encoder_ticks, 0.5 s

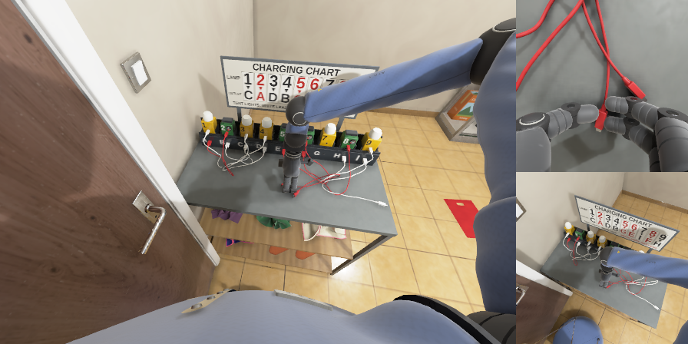R joints 98 30 -120 115 -65 0 -7, 614 -115 6, -9 0 -100, -100 0 9, 7, tips 0 -16 159, 15 13 160, -15 14 161. Torso joints 703. Base. Camera 133 -3 711, 62 2 -79, 3 -100 0
3159,2389,686,3362,1313,2050,1965,7,0,-16,159,15,13,160,-15,14,161,703,0,0,2048

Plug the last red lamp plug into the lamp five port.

3159,2389,686,3362,1313,2050,1965,0,0,-14,158,15,10,159,-15,11,159,702,0,0,2048
